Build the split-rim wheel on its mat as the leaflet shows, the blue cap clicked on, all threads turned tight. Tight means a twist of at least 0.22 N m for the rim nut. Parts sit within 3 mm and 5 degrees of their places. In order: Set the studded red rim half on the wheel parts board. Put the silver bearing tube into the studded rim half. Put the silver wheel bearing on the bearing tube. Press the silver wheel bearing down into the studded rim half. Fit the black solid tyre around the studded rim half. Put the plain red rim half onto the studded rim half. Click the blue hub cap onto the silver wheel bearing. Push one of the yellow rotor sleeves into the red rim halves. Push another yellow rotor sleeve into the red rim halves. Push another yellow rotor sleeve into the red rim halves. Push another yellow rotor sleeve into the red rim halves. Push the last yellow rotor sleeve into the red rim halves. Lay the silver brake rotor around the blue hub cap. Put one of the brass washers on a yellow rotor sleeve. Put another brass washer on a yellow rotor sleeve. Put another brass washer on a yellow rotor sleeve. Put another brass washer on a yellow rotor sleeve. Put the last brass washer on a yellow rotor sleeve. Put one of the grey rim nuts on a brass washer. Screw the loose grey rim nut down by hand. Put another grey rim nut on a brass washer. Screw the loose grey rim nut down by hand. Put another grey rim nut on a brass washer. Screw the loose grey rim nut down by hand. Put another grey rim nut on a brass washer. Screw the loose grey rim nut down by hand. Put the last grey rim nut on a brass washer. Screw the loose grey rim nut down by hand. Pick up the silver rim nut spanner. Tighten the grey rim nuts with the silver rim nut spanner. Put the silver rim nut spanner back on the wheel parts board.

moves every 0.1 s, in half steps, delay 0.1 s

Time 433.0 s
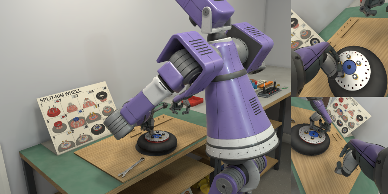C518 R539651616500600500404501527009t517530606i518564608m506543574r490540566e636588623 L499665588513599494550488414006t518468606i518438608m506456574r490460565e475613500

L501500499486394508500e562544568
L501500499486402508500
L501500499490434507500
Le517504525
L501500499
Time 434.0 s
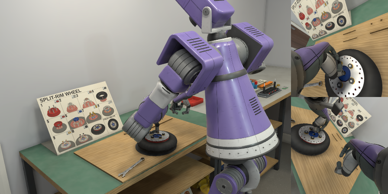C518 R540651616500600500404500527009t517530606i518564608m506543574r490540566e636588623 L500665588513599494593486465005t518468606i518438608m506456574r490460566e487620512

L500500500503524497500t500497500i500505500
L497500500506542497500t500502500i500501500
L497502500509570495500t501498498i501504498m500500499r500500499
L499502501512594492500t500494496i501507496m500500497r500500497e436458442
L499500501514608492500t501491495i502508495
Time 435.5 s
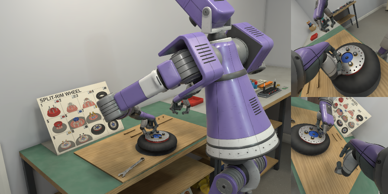C518 R539651616500600500404500527009t517530606i518564608m506543574r490540566e636588623 L500665589512599493415507448001t518464606i519441609m507456564r490459557e467598512

L503498500513608491500
L503498500513610491500e548486608
L503498500514612492500
L501498499514608495500e561472602
L501498499510580496500
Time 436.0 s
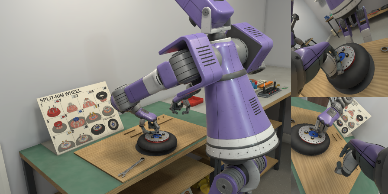C518 R539651616500600500404500527009t517530606i518564608m506543574r490540566e636588623 L500665589513599494411515543001t518464606i519442609m507455563r490458556e479595539

L500498500504540499500
L499498499500510500500
L499498499499502501500
hold
Lt501493496r500499499
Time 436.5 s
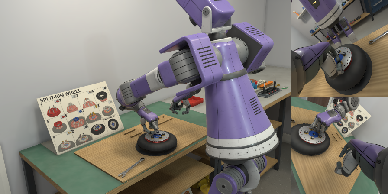C518 R539651616500600500404500527009t517530606i518564608m506543574r490540566e636588623 L501665589513599493420514558001t518465606i519442608m507455563r490458556e483594543

L497500500500498500500t501497498i501505497r500499500
L497500500500494500500t500501500i500500501r500501500
L497500500496466504500i500499500r500501501
L497500500490426507500t500502500i500498500
L497502500487400507500t500502500i500498499e437516411
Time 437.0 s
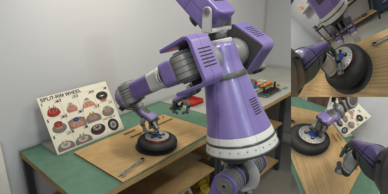C518 R540651616500600500404500527009t517530606i518564608m506543574r490540566e636588623 L500665589512599493408514536003t518466606i519440609m507455563r490458556e479595537

L497502500487390507500t500503500i500498499
L499500501488390505500t500501500
L499498501488392505500e453498396
L497500500488396505500
L499500499488406505500i499499500m500501504r500501503
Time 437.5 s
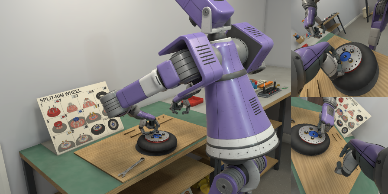C518 R539651616500600500404500527009t517530606i518564608m506543574r490540566e636588623 L499665589512599492418505442006t518468606i519438608m507455563r490458557e465596512

L500500497491414505500m500501505r500501505
L500498497493418504500m500501505r500501504e489494453
L503498497491422502500e507526455
L504500499490420504500m500500502r500500501e532564455
L501502499487408507500m500500503r500500503e551584464
